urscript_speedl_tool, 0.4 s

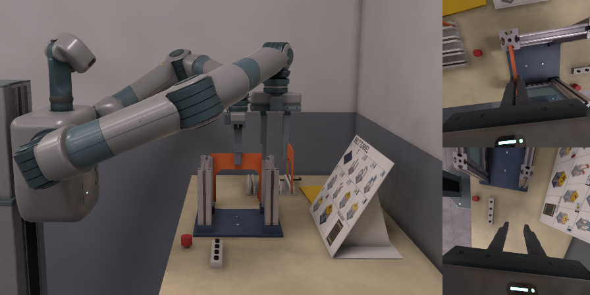R 141 302 1411, 0 100 0, 100 0 0, 42. L 54 395 1747, 0 100 -1, -1 -1 -100, 5. Base. Camera 580, 0 20 98, 100 0 0

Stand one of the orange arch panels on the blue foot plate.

speedl(in_tool([0.000, 0.000, 0.000, 0.00, 0.00, 0.00]), a=5) # right
rq_move(171) # right
speedl(in_tool([0.000, -0.001, 0.016, 0.00, 0.00, 0.00]), a=5) # left
rq_move(254) # left
set_base([0.000, 0.000, 0.000])
